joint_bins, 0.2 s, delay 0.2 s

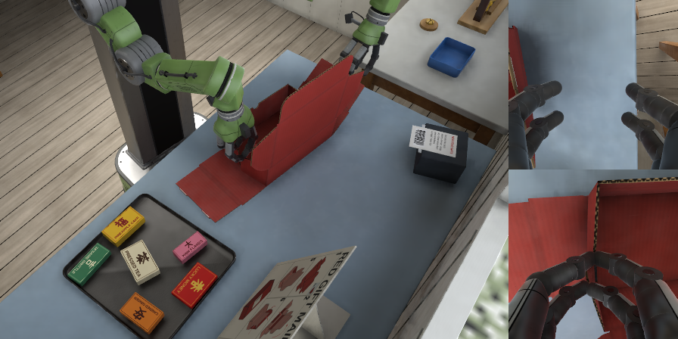R joints -6 6 28 84 123 155 36, 508 -120 82, 1 14 -99, 4 99 14, 0, tips 18 -3 146, 18 6 146, -18 -1 143, -18 -11 148. L joints 28 6 50 47 143 145 11, 508 327 73, 0 -37 -93, 0 93 -37, 66, tips 18 41 147, 18 -41 147, -18 -41 146, -18 41 147. Torso joints 705. Base. Camera 1061 -603 976, -43 42 -80, 69 73 1

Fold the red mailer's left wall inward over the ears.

128 130 121 131 130 126 130 0 128 128 128 128 128 128 128 128 128 128 128 128 116 118 141 134 119 143 130 134 128 128 128 128 128 128 128 128 128 128 128 128 131 128 128 128
